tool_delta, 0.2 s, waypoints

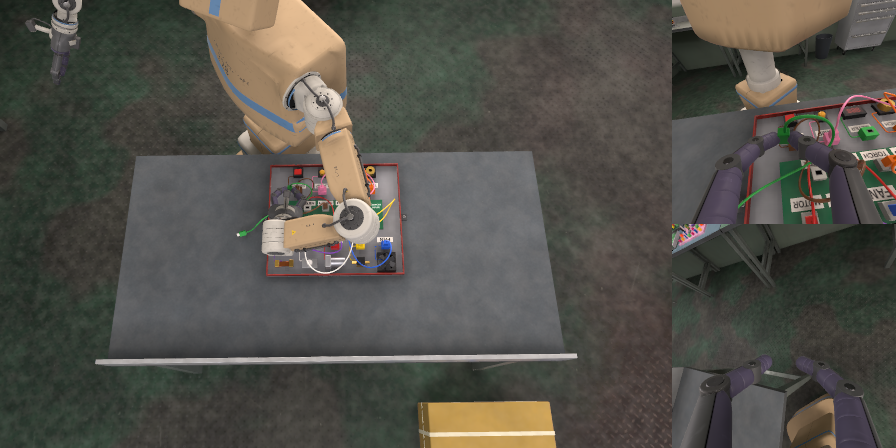R -778 1153 858, -44 80 -40, -9 41 91, 27, tips 0 -22 146, 0 22 146. L -141 1314 576, 2 54 84, 100 7 -7, 7, tips 0 12 146, 0 -12 146. Base. Camera 1437, 0 94 34, 100 0 0

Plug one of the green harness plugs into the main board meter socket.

R500500500500500499501i500500500 L460550501505501487493t500475486i500538475 B500500500
